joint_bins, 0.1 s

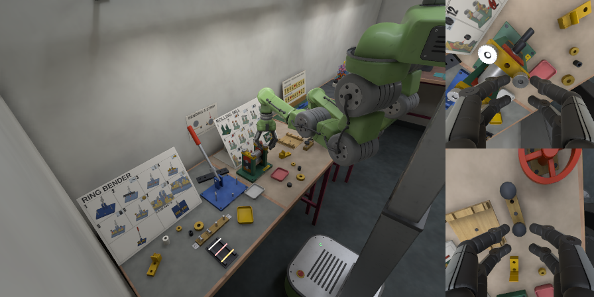R joints 13 -12 24 98 56 -142 -121, 411 -271 95, 0 1 -100, -96 27 0, 30, tips 18 -23 146, 18 23 146, -18 22 146, -18 -22 147. L joints -22 -3 81 16 130 128 -162, 489 49 164, -11 12 -99, -74 -68 0, 30, tips 18 23 147, 18 -23 147, -18 -22 146, -18 22 146. Torso joints 831. Base. Camera -63 849 841, 61 -55 -58, -71 -71 -7

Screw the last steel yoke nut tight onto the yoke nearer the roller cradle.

128 128 128 128 128 128 128 59 128 128 128 128 128 128 128 128 128 128 128 128 130 128 122 136 130 135 163 61 128 128 128 128 128 128 128 128 128 128 128 128 128 128 128 128
